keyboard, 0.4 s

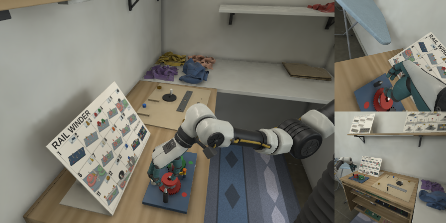R -1 529 438, 0 100 1, -95 0 -30, 28, tips 15 25 124, 24 68 126, 7 68 125, -10 40 66, -21 39 60. Base. Camera 642, 0 54 84, 100 0 0

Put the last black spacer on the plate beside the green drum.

> w3 x1 B -19 -65 0.1
